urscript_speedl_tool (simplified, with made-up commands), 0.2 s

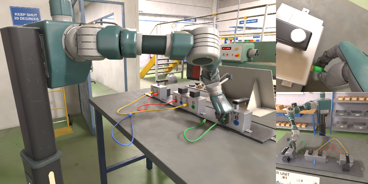R 401 362 799, 8 93 35, 35 30 -89, 5, tips 9 38 124, 25 58 127, 11 59 128, -10 43 56, -22 42 51. Base. Camera 415, -1 26 97, 100 2 0

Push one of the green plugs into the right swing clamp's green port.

speedl(in_tool([-0.016, 0.000, 0.001, 0.00, 0.00, 0.00]), a=5)
rq_move(255)
set_thumb([-0.006, -0.081, 0.034])
set_index([0.012, 0.060, 0.020])
set_middle([0.007, 0.062, 0.025])
set_ring([0.000, -0.005, 0.013])
set_little([-0.002, -0.004, 0.008])
set_base([0.002, 0.000, 0.00])
